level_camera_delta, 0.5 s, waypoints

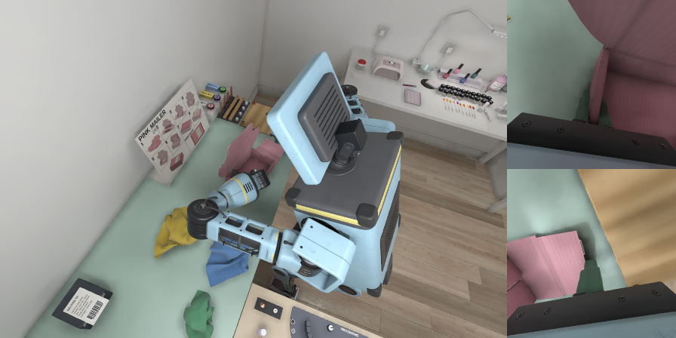R 205 1011 882, 1 100 0, 55 0 83, 0. L 1 1019 584, -42 86 29, 55 -1 83, 9. Base. Camera 1037, 6 82 56, 100 -8 0

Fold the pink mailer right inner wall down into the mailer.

R481465480488500507500 L497509501502500503497 B500500500
